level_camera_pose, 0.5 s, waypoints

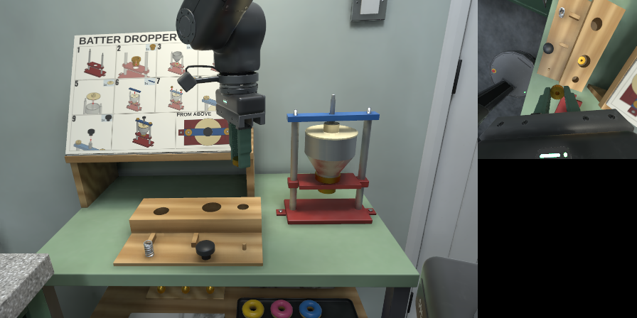R -5 206 540, -1 100 0, -39 0 92, 26. Camera 392, -1 36 93, 100 4 0
R499552385499600500461500592026

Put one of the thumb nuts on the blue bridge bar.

R536524398500600500427500569018
